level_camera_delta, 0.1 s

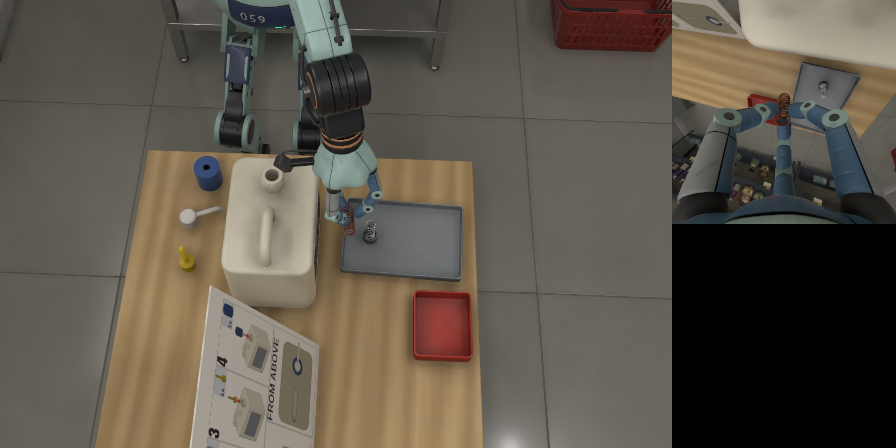R 13 1086 566, 6 97 -25, 45 20 87, 13, tips 0 -16 146, 12 7 146, -12 7 145. Camera 1310, 0 89 45, 100 1 0

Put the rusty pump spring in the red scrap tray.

R538523475489487499487t500508496i491496496m509495495
